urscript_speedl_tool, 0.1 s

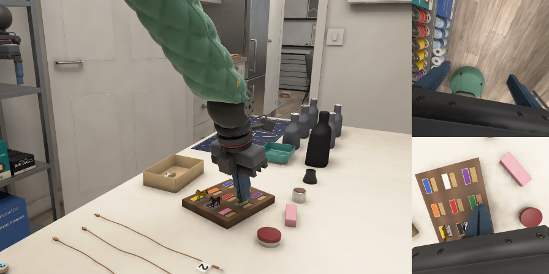R 85 341 703, 18 97 19, 71 0 -70, 1. L -690 183 1253, 0 100 0, 94 0 -34, 110. Camera 393, 0 29 96, 100 -1 0

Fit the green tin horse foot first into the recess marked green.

speedl(in_tool([0.021, 0.002, 0.028, 0.00, 0.00, 0.00]), a=5) # right
rq_move(255) # right
speedl(in_tool([0.000, -0.001, 0.000, 0.00, 0.00, 0.00]), a=5) # left
rq_move(0) # left
